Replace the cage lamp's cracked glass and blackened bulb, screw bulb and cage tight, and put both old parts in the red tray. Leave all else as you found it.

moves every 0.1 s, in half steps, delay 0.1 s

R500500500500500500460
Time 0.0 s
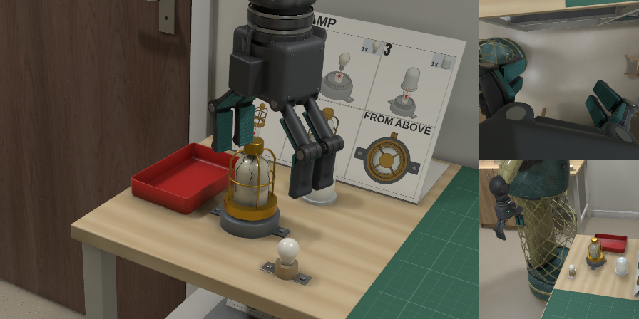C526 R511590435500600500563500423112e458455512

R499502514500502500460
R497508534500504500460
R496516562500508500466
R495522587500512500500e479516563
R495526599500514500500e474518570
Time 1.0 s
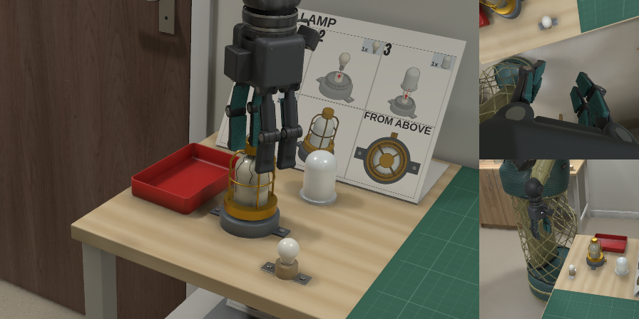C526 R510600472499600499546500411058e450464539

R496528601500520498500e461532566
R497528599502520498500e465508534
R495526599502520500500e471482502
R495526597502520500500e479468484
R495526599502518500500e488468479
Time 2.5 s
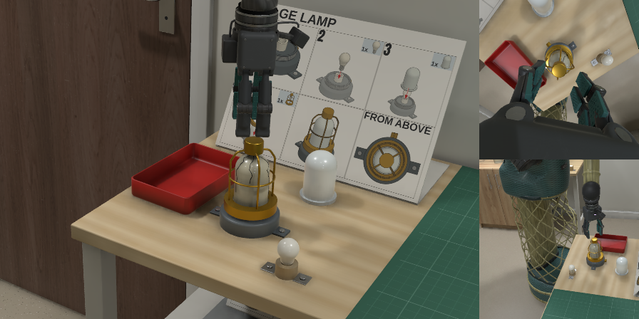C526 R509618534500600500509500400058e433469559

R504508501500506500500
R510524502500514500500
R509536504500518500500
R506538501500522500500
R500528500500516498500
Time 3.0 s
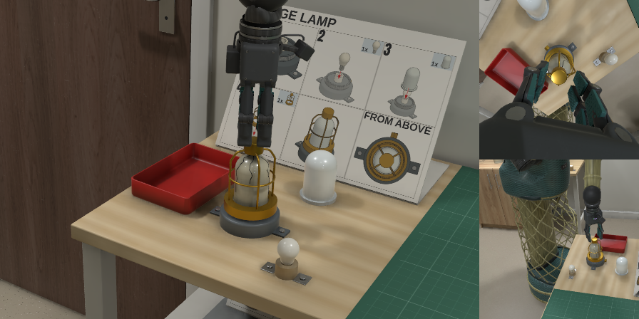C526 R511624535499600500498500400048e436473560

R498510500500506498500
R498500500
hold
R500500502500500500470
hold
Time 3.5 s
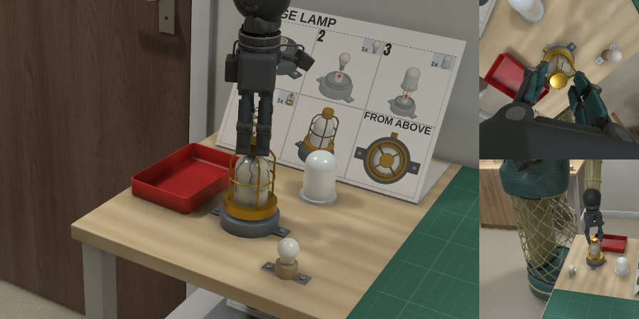C526 R511626535500600500492500400048e437476562

hold
hold
hold
R498498498500472500500e512484480
R498498498500428500500e527468454
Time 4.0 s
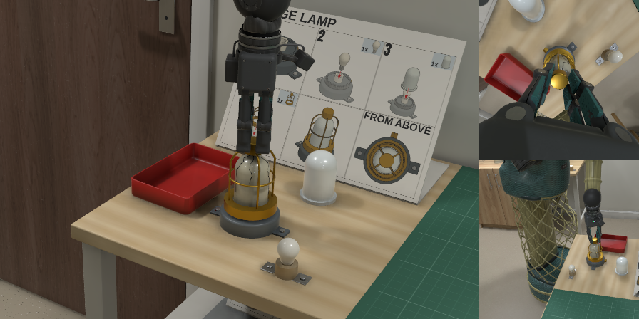C526 R511626535500600500495500400029e437476562

R498498498500400500500e536460440
R498498498500390500500e540460430
R498498500500390500500e541462427
R498496500500390500500
R498496500500390500500e541470425
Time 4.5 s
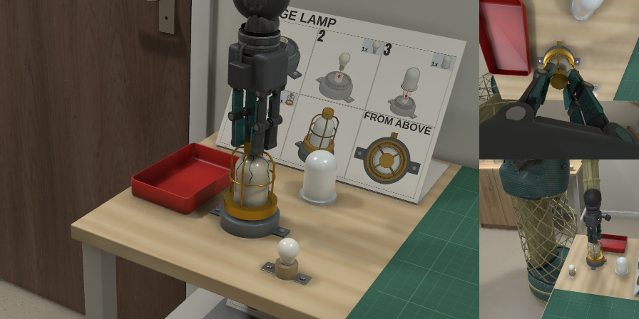C526 R511626535501600499571499429029e446467547

R498496500502390500500
R498496498502390502500e542478423
R498496498500394502500
R498496500500396502500e534486433
R500496500500396502500e527490446
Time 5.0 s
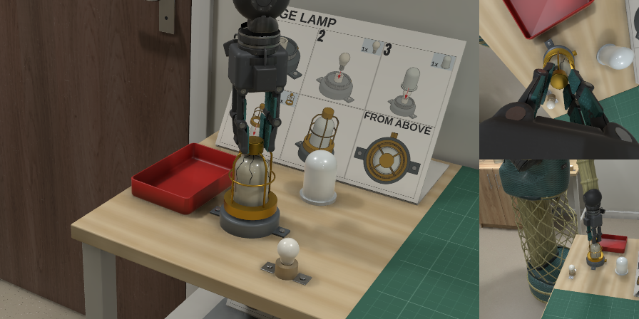C526 R511627535501600499597499525029e455461529

R500496500502398502500
R498496500500398500500
R498496500500398500500
R498496500500398500500
R498496500500398500500
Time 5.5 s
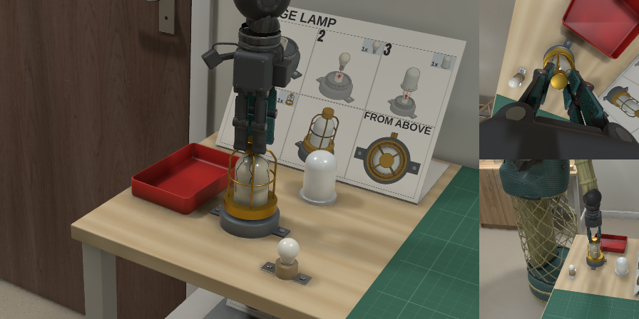C526 R511627535500600500523500597029e459460521

R498496500500398500500
R498496500500398500500
R498496500500398500500
R498496500500396500500
R498496500500398498500
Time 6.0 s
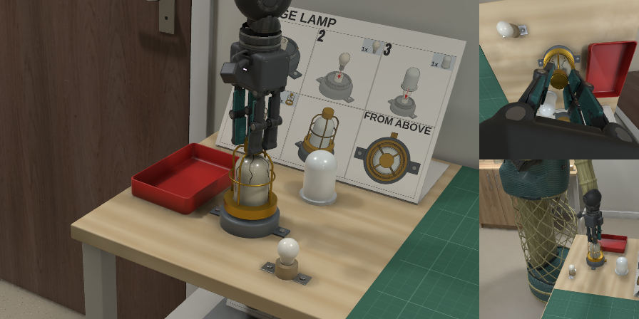C526 R511626535500600500432500573029e459460521

R498496500500398498500
R498496500498398498500
R498496500498398498500
R498496500498398498500
R498496500500398498500
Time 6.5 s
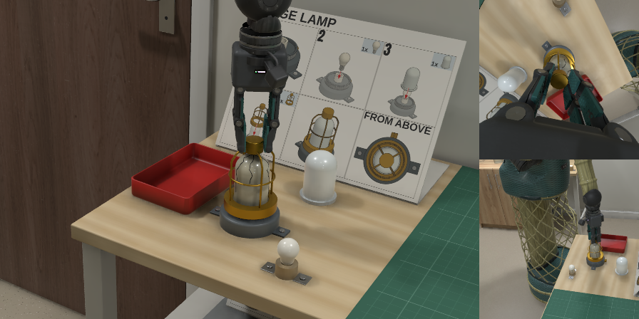C526 R511626535499600500401499485029e459460521

R498496500500398498500
R498496500500398498500
R498496500500428498500
R498496500500472498500
hold
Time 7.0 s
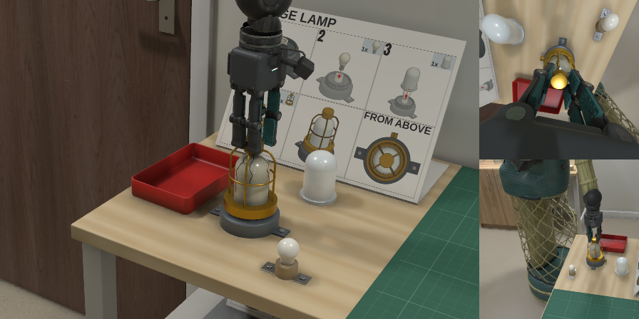C526 R511626535499600500443499418029e459460521

hold
R498498500500500500500
hold
hold
hold
R498498500500500500500
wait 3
R498498500500510500513
R498496500500522498500e485500524
R500496500500550498500
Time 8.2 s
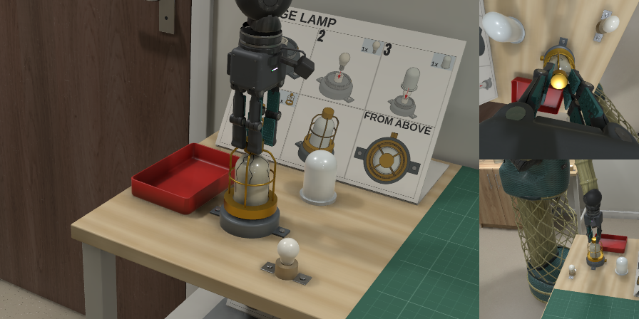C526 R511626535499600500442499419031e459460522

R500500502500578500500
R500502500500594500500
R500500500500602500500
R498498500500602500500
R498500502500594500500
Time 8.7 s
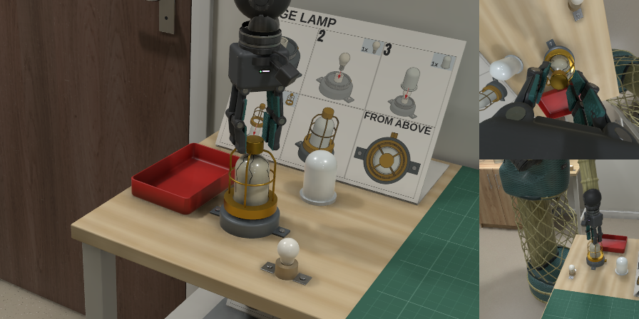C526 R511626535500600500402500478042e451463537

R498502502500594500500e472522551
R500500500500598500500
R500500498500606500500
R498500500500608500500
R500500502500604500500e466538557
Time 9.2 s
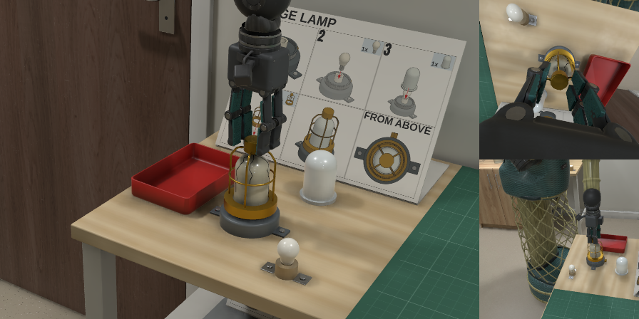C526 R511626535500600500426500567042e441471554

R500500500500598500500
R500500498500594500500e482524531
R500500500500590500500e499502504
R500500500500590500500e503496496
R500500500500590500500e500500500
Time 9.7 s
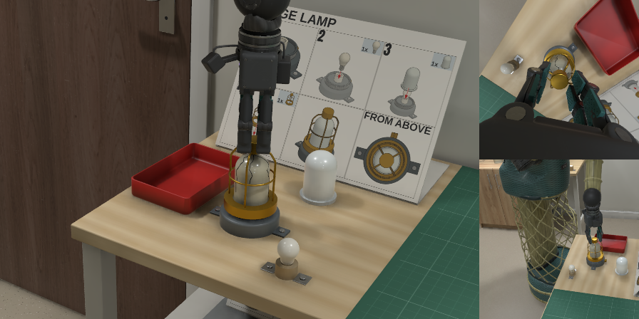C526 R511626535500600500510500599042e436477564

R498500500500588500500e501498496
R498498500500590500500e500500500
R500498500500590500500e500500500
R500498500500590500500e503498496
R500500500500590500500e500502502
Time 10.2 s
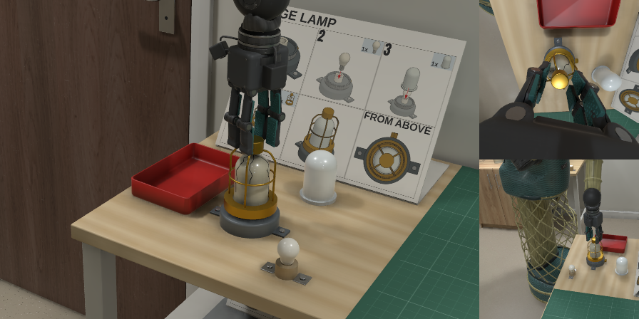C526 R511626535500600500582500557042e436477564

R500500500500590500500e500500500
R500500502500580500500e497506505
R500498500500544500500
R498500500500512500500
hold
